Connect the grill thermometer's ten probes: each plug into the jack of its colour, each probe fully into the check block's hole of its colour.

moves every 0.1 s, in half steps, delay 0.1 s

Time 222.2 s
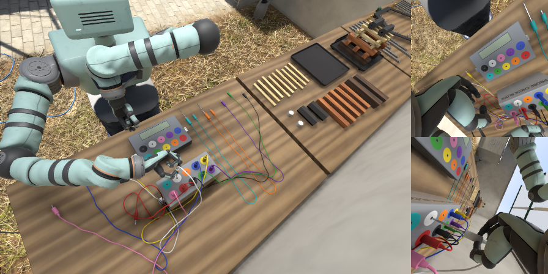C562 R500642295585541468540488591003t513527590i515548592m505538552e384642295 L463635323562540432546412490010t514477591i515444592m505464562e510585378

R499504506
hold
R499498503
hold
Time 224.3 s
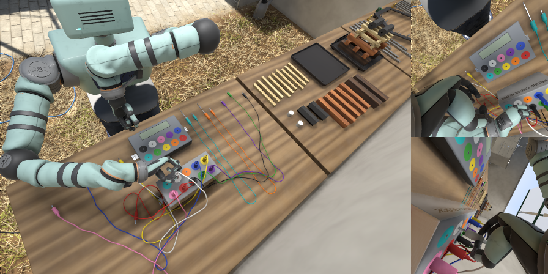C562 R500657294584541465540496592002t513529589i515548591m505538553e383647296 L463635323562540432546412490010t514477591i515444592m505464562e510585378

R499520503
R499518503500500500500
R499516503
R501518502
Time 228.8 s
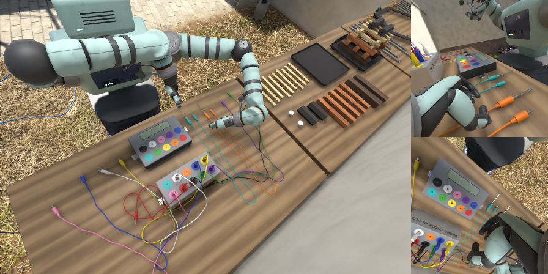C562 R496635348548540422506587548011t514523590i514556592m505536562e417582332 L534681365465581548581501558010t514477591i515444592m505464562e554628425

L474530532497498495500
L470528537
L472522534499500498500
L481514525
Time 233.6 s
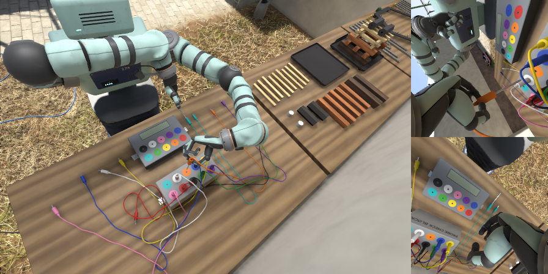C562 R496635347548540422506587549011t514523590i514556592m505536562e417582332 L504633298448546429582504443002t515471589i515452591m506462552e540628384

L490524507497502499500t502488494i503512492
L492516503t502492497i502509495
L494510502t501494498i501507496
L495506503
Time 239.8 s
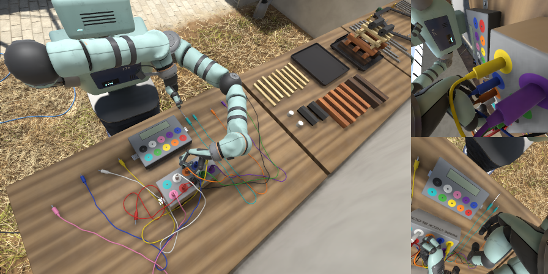C562 R496635348548540422506587549011t514523590i514556592m505536562e417582332 L504656299453552429581493442009t515476590i515444591m506464560e543639387

L504444548520488501500t499500500i499500500
L508472562534480501500i500501500
L511504565547474502500t500499500
L510518561553472503500i500501500
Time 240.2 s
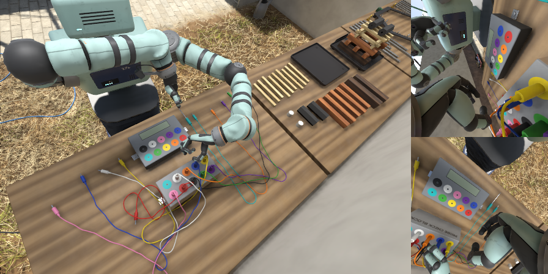C562 R496634348548540422506587548011t514523590i514556592m505536562e417582332 L506649309462566435588504452012t514477591i514443591m505464562e547633394

L508524555553472503500
L506524552552472501500
L505524550553472500500
L505524547554472502500
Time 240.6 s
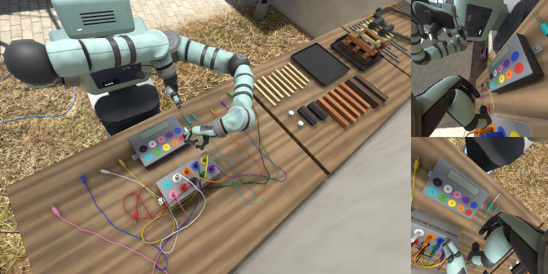C562 R496635348548540422506587548011t514523590i514556592m505536562e417582332 L509655322473587459596520478011t514477591i514444591m505464562e550630403

L506526544553472503500
L504526545552472501500
L504528545553470500500
L503530544554470502500
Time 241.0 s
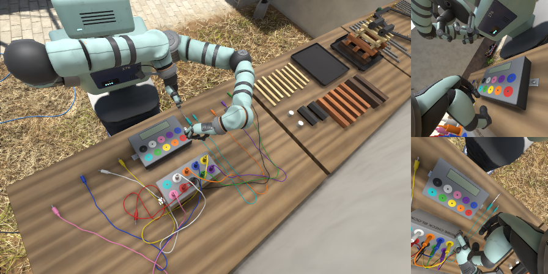C562 R496635348548540422506587548011t514523590i514556592m505536562e417582332 L510662333477597491597524509011t514477591i514444591m505464562e552628408

L504530545553472503500
L504532548552472501500
L502536549552472501500
L500542550552472501500
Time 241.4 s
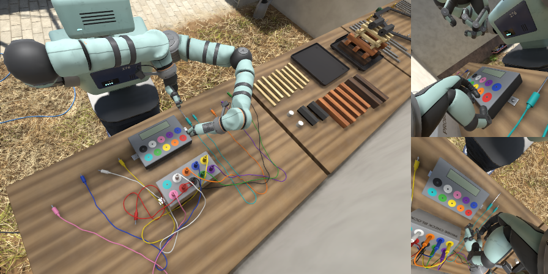C562 R496635348548540422506587548011t514523590i514556592m505536562e417582332 L512670345474593525591515539011t514477591i514444591m505464562e553628412

L499546552549474501500
L494542545534482501500
L492532534519490499500
L494518519507496500500
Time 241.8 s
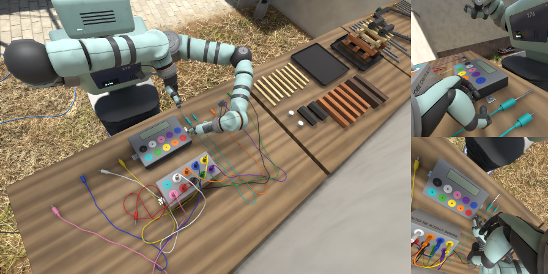C562 R496635348548540422506587548011t514523590i514556592m505536562e417582332 L512679356467582548583501556011t514477591i514444591m505464562e554630417

hold
L497496499500500500500
L497496499
hold
L496500505499500498500
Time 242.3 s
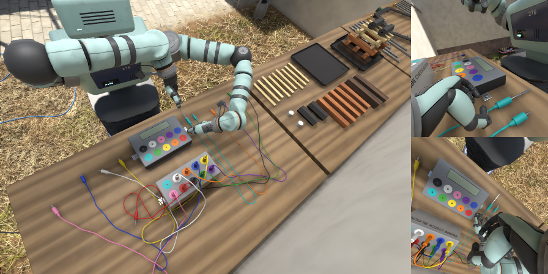C562 R496635348548540422506587548011t514523590i514556592m505536562e417582332 L511681357466581549582500557011t514477591i514444591m505464562e554631418

L495504506
L493504507499498498500
L493504507
L493506507497500499500
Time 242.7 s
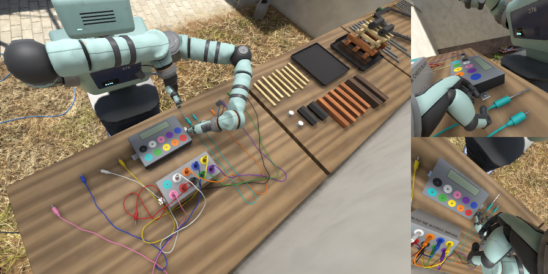C562 R496635348548540422506587548011t514523590i514556592m505536562e417582332 L511682358467581548582499558011t514477591i514444591m505464562e554631419

L493506507497500499500
L493504507499498498500
L493504507498498497500
L493506507
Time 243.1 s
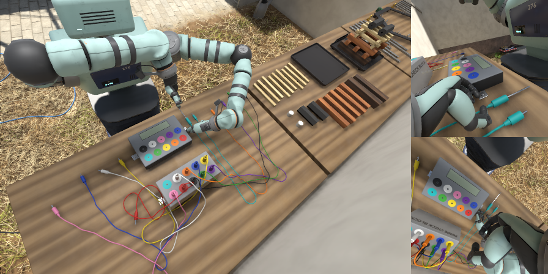C562 R496635348548540422506587548011t514523590i514556592m505536562e417582332 L510684360467582546581500558011t514477591i514444591m505464562e554631421

L493508507499500498500
L491510508
L488508508
L488504508
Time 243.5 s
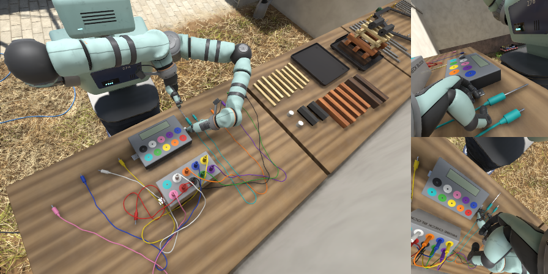C562 R496635348548540422506587548011t514523590i514556592m505536562e417582332 L509686361467583545581501559010t514477591i515445591m505464562e554632423

L488502508
L490502510i500499501
L490502510
L488502508i500498501
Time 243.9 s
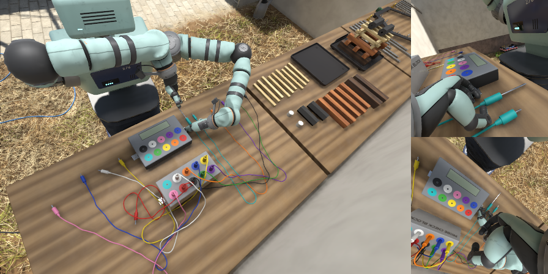C562 R496635348548540422506587548011t514523590i514556592m505536562e417582332 L508687363467583545581500559010t514477591i515445592m505464562e554632424

L490502510
L490502510
L491504508
L491504508i499499500
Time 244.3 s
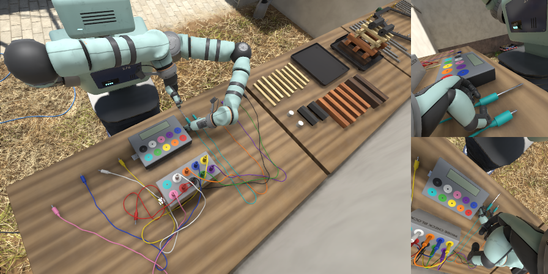C562 R496635348548540422506587548011t514523590i514556592m505536562e417582332 L506689365467583545581500559011t514477591i515444592m505463563e555632425

L490504507
L493502504i499499500
hold
Lm501500500
